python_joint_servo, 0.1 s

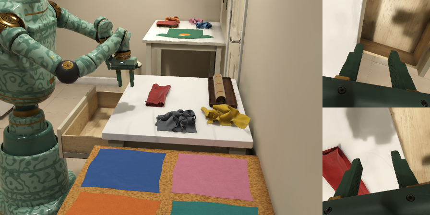R joints 69 17 -53 89 109 -143 30, 539 -99 923, 8 -1 -100, -98 17 -8, 46. L joints 65 34 -60 125 114 -143 41, 432 135 933, 22 0 -98, -98 0 -22, 40. Torso joints 295. Base. Camera 837 -1644 1461, -8 92 -38, 100 10 2
right.servo_j([1.197, 0.293, -0.933, 1.550, 1.907, -2.489, 0.526])
right.gripper.move(0.046)
left.servo_j([1.138, 0.590, -1.045, 2.183, 1.992, -2.493, 0.716])
left.gripper.move(0.040)
torso.move(0.295)
base.move(0.000, 0.000, 0.000)

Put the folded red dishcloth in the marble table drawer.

right.servo_j([1.197, 0.292, -0.934, 1.549, 1.906, -2.489, 0.526])
left.servo_j([1.137, 0.591, -1.044, 2.183, 1.992, -2.493, 0.714])
base.move(0.021, -0.004, 0.002)
